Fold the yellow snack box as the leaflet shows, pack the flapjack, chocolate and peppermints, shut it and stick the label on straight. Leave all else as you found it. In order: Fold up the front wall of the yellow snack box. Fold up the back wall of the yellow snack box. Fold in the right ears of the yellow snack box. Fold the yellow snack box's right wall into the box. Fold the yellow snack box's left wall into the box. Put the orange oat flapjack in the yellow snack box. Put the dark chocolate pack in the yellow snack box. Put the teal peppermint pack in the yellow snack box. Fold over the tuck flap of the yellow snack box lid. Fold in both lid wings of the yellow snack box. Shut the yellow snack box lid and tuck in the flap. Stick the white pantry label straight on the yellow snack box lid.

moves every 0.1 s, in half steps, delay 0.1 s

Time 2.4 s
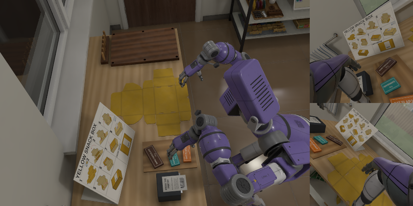C553 R533811518500600500405500469096t515488623i521606624m504606625r487607622e606810551 L514806410500600500595500531096t515512623i521394624m504394625r487393622e561765346

hold
B499499500
B498497499
B496493497
B493489496
B491485495
B489482494
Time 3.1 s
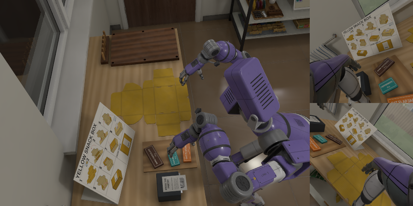C553 R534811523500600500405500470096t515488623i521606624m504606625r487607622e609810556 L514806415500600500595500530096t515512623i521394624m504394625r487393622e561765352

B487479492
B485477491
B483473490
B482471489
B481468488
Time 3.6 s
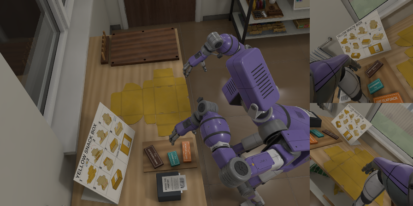C553 R541811540500600500404500473096t515488623i521606624m504606625r487607622e617810572 L517806433500600500596500527096t515512623i521394624m504394625r487393622e562765370

B480467488
B478465488
B477464487
B476462486
B476461486
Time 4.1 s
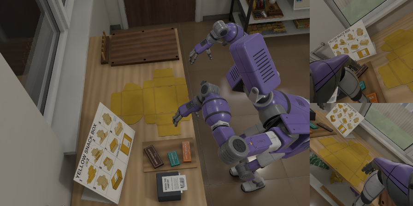C553 R552811566500600500402500478096t515488623i521606624m504606625r487607622e629810595 L523806460500600500598500522096t515512623i521394624m504394625r487393622e565765395

B476461486
B475461485
B475461485
B476462486
B477463487
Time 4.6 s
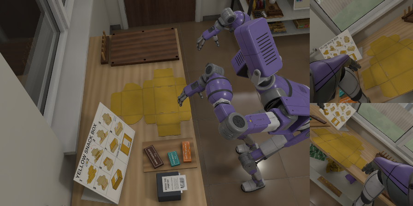C553 R565811594500600500401500483096t515488623i521606624m504606625r487607622e644810619 L531806490500600500599500517096t515512623i521394624m504394625r487393622e569765422

B478464487
B479466487
B479467488
B480469489
B482471489
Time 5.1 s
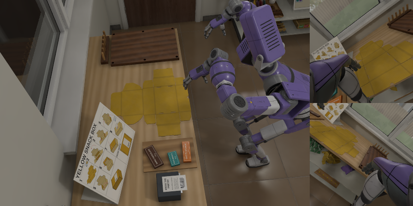C553 R578811618500600500401500488096t515488623i521606624m504606625r487607622e658810638 L539806516500600500599500512096t515512623i521394624m504394625r487393622e574765446

B484474490
B486477492
B488480493
B490483494
B491487495
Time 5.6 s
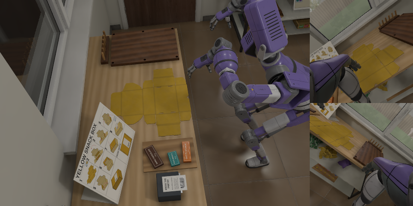C553 R588811634500600500400500491096t515488623i521606624m504606625r487607622e667810651 L545806534500600500600500509096t515512623i521394624m504394625r487393622e578765461

B493490496
B496494497
hold
hold
hold
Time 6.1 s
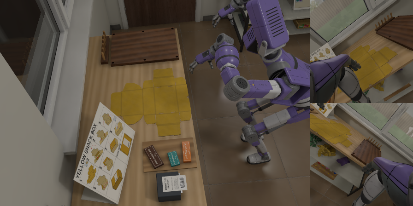C553 R591811639500600500400500492096t515488623i521606624m504606625r487607622e670810654 L547806539500600500600500508096t515512623i521394624m504394625r487393622e579765465

hold
hold
R500496500 L500496500e496508502
R500486500e488500503 L500484500e489516504
R502470501e481494505 L502468501e488516508
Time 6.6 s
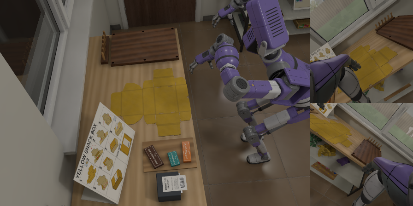C553 R591810639500600500400500492096t515488623i521606624m504606625r487607622e669810654 L547805538500600500600500508096t515512623i521394624m504394625r487393622e578767465

R500456500e477480507 L502456501e490508510
R501446498500500500500e473472509 L501446498499500502500e492502514
R500446500e477468507 L500448500e494494513
R500448500e479466507 L500450500500500500500e497490513
R500458500500500500500e485468503 L500460500e498490512
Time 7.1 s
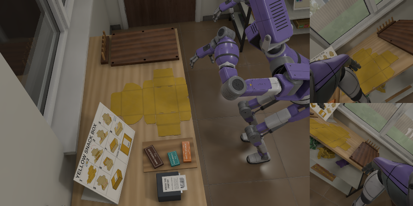C553 R591797639499600500400499492096t515488623i521606624m504606625r487607622e662803656 L548791539499600500600501508096t515512623i521394624m504394625r487393622e576766469

R498458499e485470503 L499460502e497492513
R497460500e482470503 L499462502e498496516
R499468502e484478500 L498470499e499500514
R500486500e487494497 Le499502507
Re492502497
